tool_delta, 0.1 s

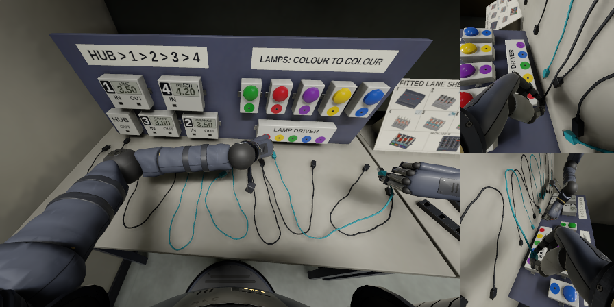R 443 365 236, 6 67 74, -100 0 7, 4, tips 15 34 124, 16 60 125, 6 45 62, -10 42 56, -22 41 51. L 103 445 421, -16 67 73, -98 1 -22, 4, tips 16 -32 124, 17 -58 126, 6 -45 63, -10 -43 56, -22 -42 51. Base. Head 0 48. Camera 1325, 0 74 67, 100 0 0

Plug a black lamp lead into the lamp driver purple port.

R500500500500500500496t501515495i502485495m500500500r500500500l501500500 L521508521496500497496t502484495i502516494r500501500l500500500 B500500500
